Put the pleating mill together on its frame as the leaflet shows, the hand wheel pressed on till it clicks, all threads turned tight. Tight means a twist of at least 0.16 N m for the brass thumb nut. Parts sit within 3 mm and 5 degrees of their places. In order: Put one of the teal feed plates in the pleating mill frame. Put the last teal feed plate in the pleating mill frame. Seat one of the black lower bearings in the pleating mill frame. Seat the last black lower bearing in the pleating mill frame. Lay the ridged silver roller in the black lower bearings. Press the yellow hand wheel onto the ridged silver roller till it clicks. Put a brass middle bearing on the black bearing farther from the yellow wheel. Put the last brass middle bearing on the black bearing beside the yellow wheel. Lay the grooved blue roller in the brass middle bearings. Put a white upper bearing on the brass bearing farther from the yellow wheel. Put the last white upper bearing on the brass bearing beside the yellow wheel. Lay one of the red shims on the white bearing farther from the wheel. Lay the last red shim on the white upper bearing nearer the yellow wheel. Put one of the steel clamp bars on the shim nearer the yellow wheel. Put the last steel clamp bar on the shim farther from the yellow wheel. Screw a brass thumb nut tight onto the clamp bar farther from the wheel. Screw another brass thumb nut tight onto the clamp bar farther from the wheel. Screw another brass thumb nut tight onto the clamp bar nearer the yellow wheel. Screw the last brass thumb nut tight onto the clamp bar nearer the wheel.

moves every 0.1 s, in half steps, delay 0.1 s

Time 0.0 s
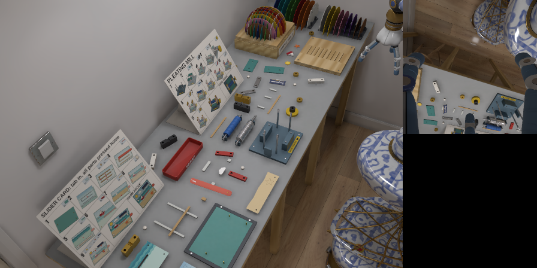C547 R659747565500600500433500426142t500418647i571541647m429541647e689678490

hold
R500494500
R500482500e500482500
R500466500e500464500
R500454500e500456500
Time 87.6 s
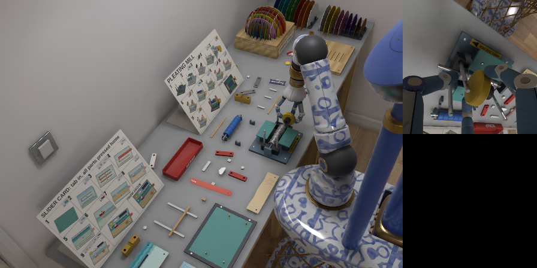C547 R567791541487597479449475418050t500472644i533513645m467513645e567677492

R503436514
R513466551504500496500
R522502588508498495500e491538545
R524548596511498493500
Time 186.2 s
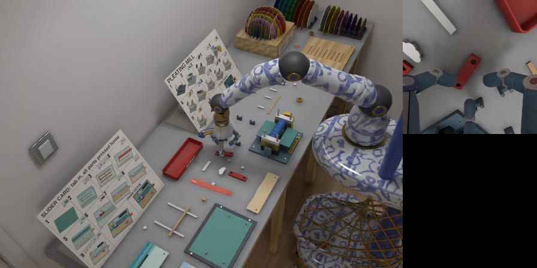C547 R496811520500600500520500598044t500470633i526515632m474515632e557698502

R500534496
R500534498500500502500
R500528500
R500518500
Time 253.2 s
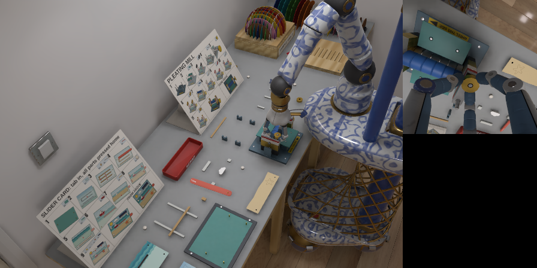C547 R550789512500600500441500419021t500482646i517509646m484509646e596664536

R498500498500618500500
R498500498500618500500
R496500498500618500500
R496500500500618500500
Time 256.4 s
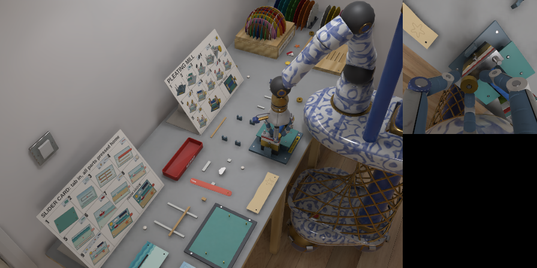C547 R549789512500600500527500596035t500474647i522512647m478512647e604666515

R500498500498384500500
R502500500500384500500
R502500500500384500500
R500500500500384498500
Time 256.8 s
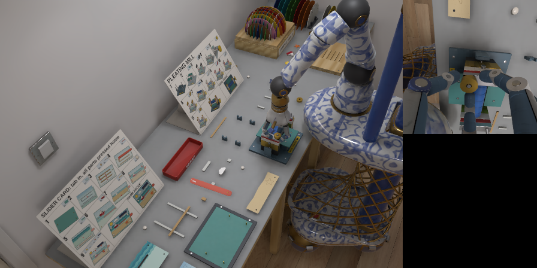C547 R549789512500600500444500583035t500474647i522512647m478512647e602665521

R500500500500384498500e491498513
R500500500498384500500
R500500500498384500500
R500498500500384500500
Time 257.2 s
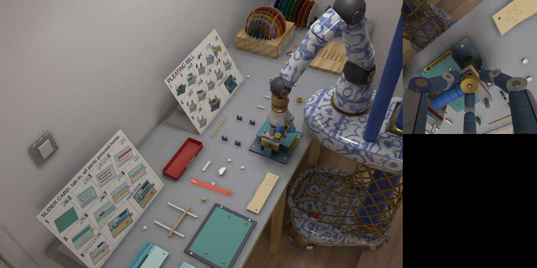C547 R550790512500600500400500500035t500474647i522512647m478512647e600664525

R500498500500384500500
R500500500500384500500
R500500500500386500500
R500500500500386498500e495500512
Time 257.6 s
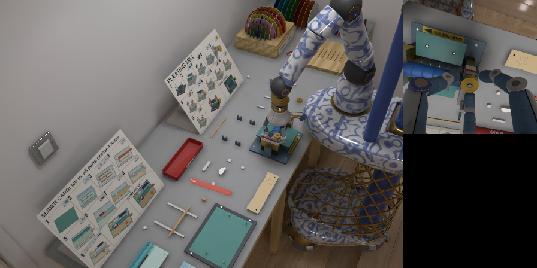C547 R550790512500600500435500424035t500474647i522512647m478512647e598664529

R500500500500384498500
R500500500500382500500
R500500500498384500500
R502500500498384500500
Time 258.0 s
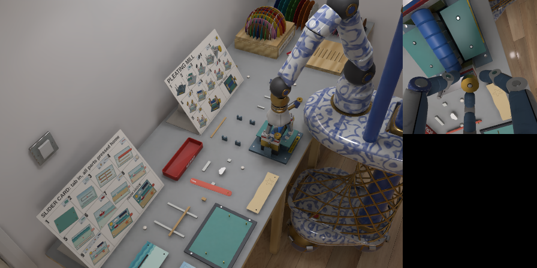C547 R549790512500600500516500401035t500474647i522512647m478512647e597664533

R502500500500384500500
R500500500500384500500
R500500500498384500500e493500514
R500500500498384500500t500502500i499500500m501500500
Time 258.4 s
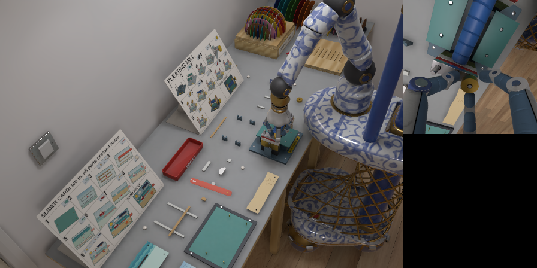C547 R550790512500600500579500439035t500474647i522512647m478512647e595664537

R500500500500394500500t500506500i495497500m505497500
R500498500500408500500
R500498500498438500500t500505500i495497500m505497500
R502500500498472500500t500503498i496498498m504498498
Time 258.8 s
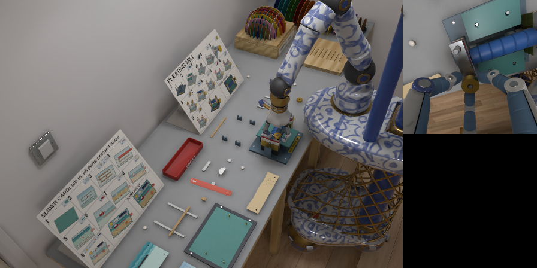C547 R550790512500600500599500516029t500478647i520511647m480511647e593664540

Rt500506497i492495496m508496496
R500500500t500508496i489494494m510495495
Rt500509496i489494494m510495495
R500498500500530500500t500507497i491495495m508496496
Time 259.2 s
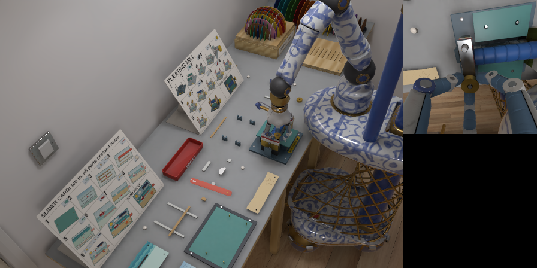C547 R550790512500600500593500536022t500481646i517510646m483509646e593665541

R500498500502576500500i492495496
R500498500502606500500
R500498500500616500500t500507497i489495495m508494495
R500498500500616500500t500508497i487495495m509493495
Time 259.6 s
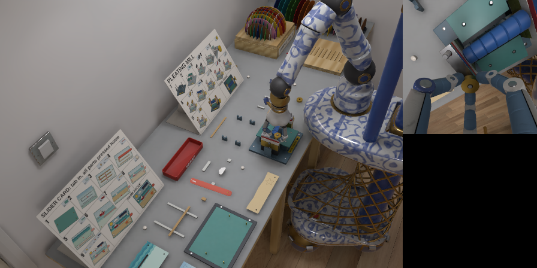C547 R550790512500600500598500479022t500481646i518509646m484510646e594664539

R500498500502616500500t500509496i486494493m511492494
R500498500502616500500
R500498500500616500500e512500477
R500498500500614500500i487494494
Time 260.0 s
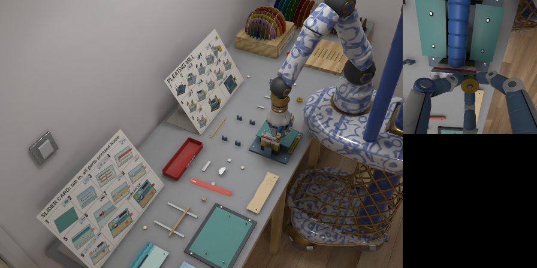C547 R550790512500600500547500412022t500481646i517509646m484509646e596664535

R500498500502614500500
R500498500502616500500
R500498500500616500500
R500498500500616500500
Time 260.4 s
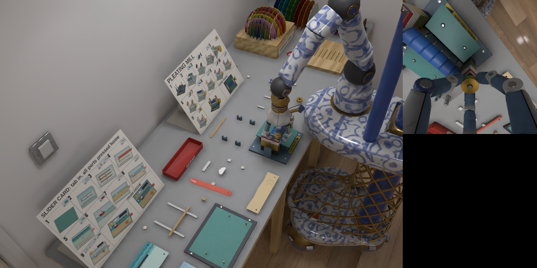C547 R550790512500600500474500403022t500481646i517509646m484509646e598664531

R500500500500616500500
R500500500500614500500
R500498500500614500500
R500498500500616500500e510502477
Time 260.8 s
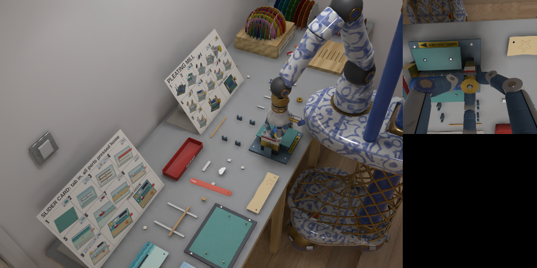C547 R550790512500600500406500466022t500481646i517509646m484509646e599664527

R500498500500616500500
R500498500502616500500
R500500502502616500500
R500500502500614500500
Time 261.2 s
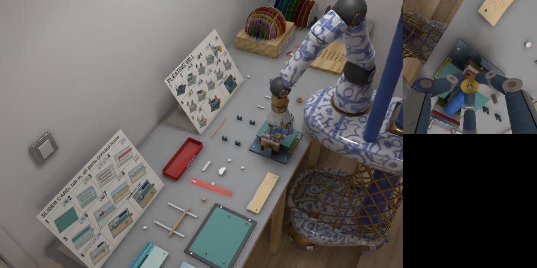C547 R550790512500600500413500549022t500481646i517509646m484509646e600665523

R500498502500614500500
R500498502502616500500e512506471
R500500500502616500500
R500500500502616502500
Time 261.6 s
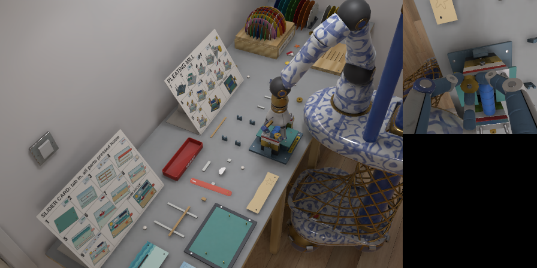C547 R550790512501600500481500598022t500481646i517509646m484509646e602665518

R500498502502616502500
R500498502500614500500
R500500502500614500500
R500500502502616500500e515516459
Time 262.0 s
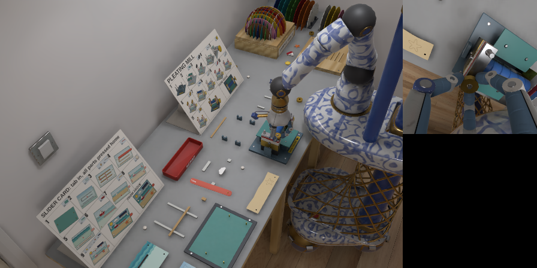C547 R550790512500600499562500579022t500481646i517509646m483509646e604667512

R500498500502616500500i489495495m511493495
R500498502502606500500t500505498i495497498m505497498
R500500502500592500500t500499500i500499500m500499500e515524451
R500500502500562500500i501500500m500500499e515524453
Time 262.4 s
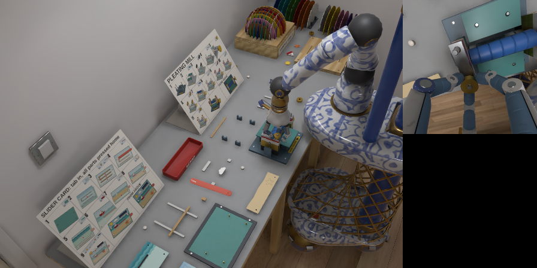C547 R550790512500600500600500509023t500481646i517509646m482509646e607670503

R500500500502528500500t500498500i502501499m499500499
R498500500t500498500
Rt500497500i503502500m498501500
R500500500500498500500m498500500
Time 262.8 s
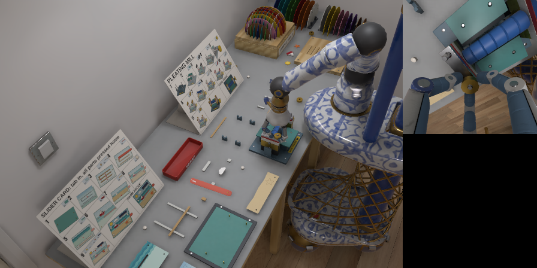C547 R550790512500600500599500489027t500478646i519510646m481511646e609674497

R500500502500468500500m498500500
R502500502498422500500t500499500i501501500
R500500500498394500500t500499500i501501500m499501500
R500498500500386500500t500498500
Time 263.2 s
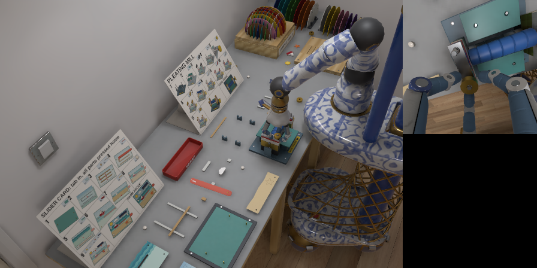C547 R550790512500600500599500516031t500477646i521511646m479511646e608672501

R500498500500384500500i501501500m500501500
R500498500498384500500
R500498500498384500500m500501500
R500500500500384500500
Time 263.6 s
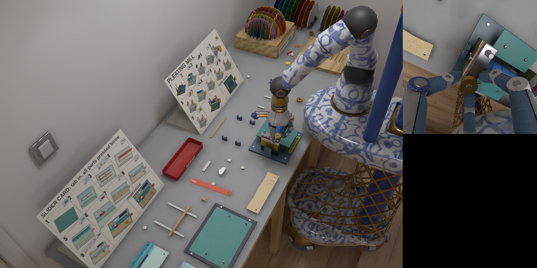C547 R550790512500600500543500590034t500475646i522512646m479512646e605668510

R500500500500384500500e490492525
R500498500498384500500
R500500500498384500500
R500500500500384500500
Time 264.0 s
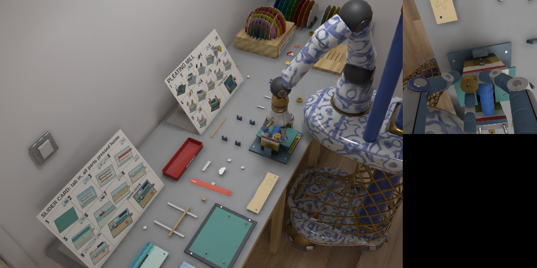C547 R550790512500600500459500591034t500475646i522512646m478513646e603666516

R500500500500384500500
R500498500500384498500
R500498500500384498500
R500500500498384500500e493498516
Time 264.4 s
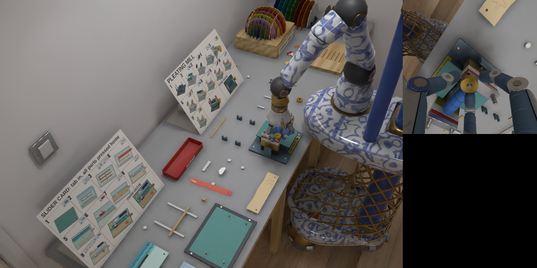C547 R550790512500600500407500538034t500475646i522512646m478513646e601665522

R500500500498384500500
R500500500500384500500
R500498500500384500500
R500498500500384500500
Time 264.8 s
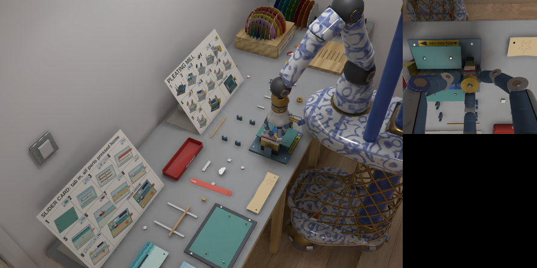C547 R550790512500600500417500444034t500475646i522512646m478513646e599664526

R502500500500384500500
R500500500500384498500
R500500500500384498500
R500500500498384500500
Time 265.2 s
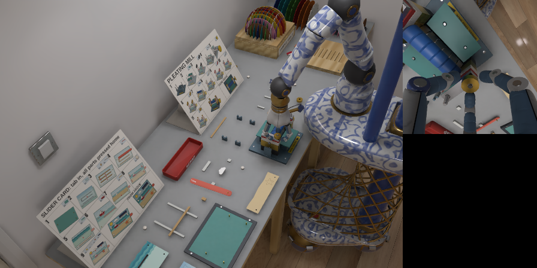C547 R550790512500600500489500401034t500475646i522512646m478513646e598664530

R502500500498384500500e497500512
R500498500500384500500
R500498500500384500500
R500500502500384500500
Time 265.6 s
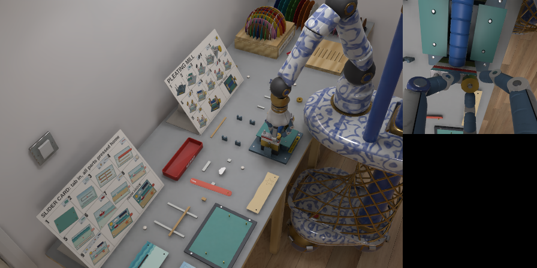C547 R550790512500600500568500427034t500475646i522512646m478513646e596664533

R500500502498384500500
R500500500498386500500
R500500500500394500500t500504500i496498500m503498500
R500500500500408500500
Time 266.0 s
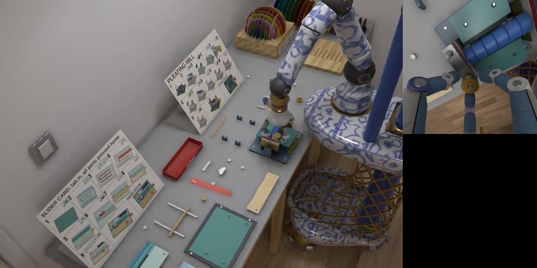C547 R550790512500600500600500493034t500475646i522512646m478513646e594664538

R500500500498436500500t500504500m503498500
R500500500498472500500t500504500i496498500m503498500
Rt500504500m501500500
Rt500504500i496498500m499501500
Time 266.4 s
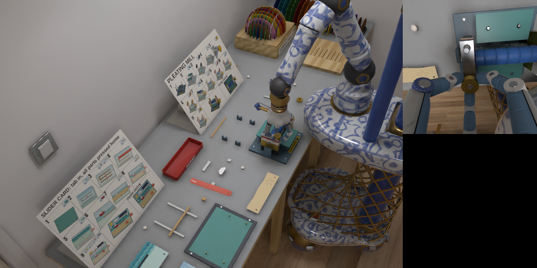C547 R549790512500600500591500540025t500480646i517510646m481510646e593665541

Rt500503499i495497498m505497498
Rt500507496i489493494m513493494
R502500500i490494495m512493495
Rt500508496i489494494m512494494
Rt500509496i488494493m512494494
hold
Ri487493493m513494494
Rt500510496
R500498500500530500500m514494493
R500498500502576500500t500510495i486493493
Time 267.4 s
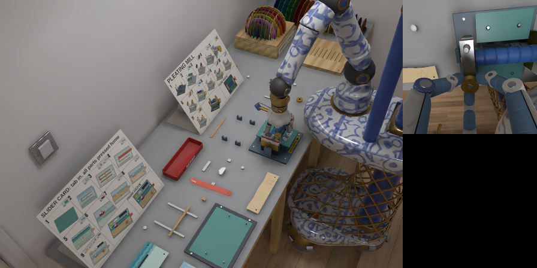C547 R550790512500600500593500538022t500481646i516509646m483509646e593665541

R500498502502606500500m514493493
R500498502500614500500t500512494i483492491m515491492
R500498500500616500500t500513494i482491490m517490491
R500498500502616500500
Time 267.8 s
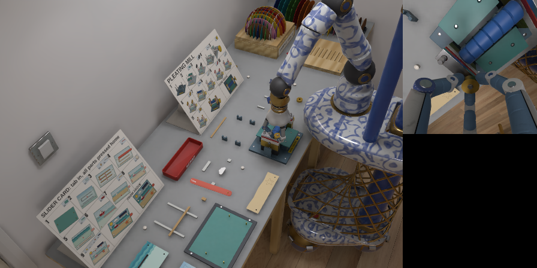C547 R550790512500600499593500463021t500482645i516509646m483509646e594664538

R500498500502616500500
R500498500502616500500m516491491
R500498500500614500500
R500498500500614500500
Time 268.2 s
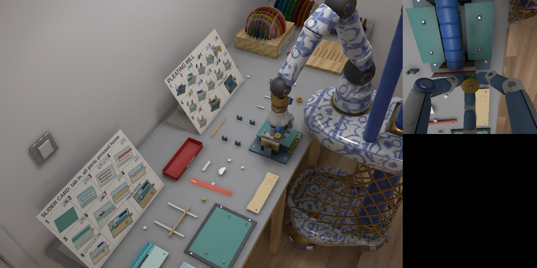C547 R550790512500600500532500405021t500482645i517509646m484509645e596664534

R500498500500616500500
R500498500500616500500
R500498500500616500500
R500498500502616500500e508500476
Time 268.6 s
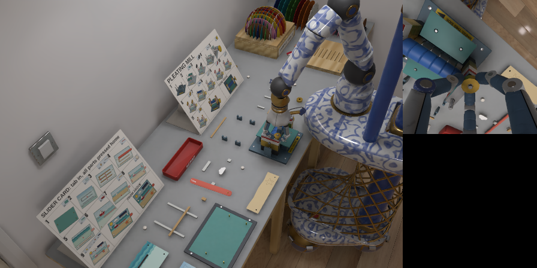C547 R550790512500600500449499414021t500482646i517509646m484509645e597664531

R500498500502616500500
R498498500500616500500
R498498502500616500500
R498498502500614500500
